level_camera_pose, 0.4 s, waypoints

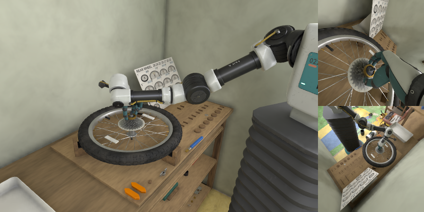R -115 532 949, 0 100 0, 45 0 89, 51, tips 16 14 124, 24 80 125, 6 80 125, -10 39 63, -22 39 58. Base. Camera 1477, 2 45 89, 100 -4 0
R471633487500600500545500589051t500500500i500500500m500500500r500500500l500500500 B500500500

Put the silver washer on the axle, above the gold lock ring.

R472632487500600500482500598051t499500501r499501503l500500502
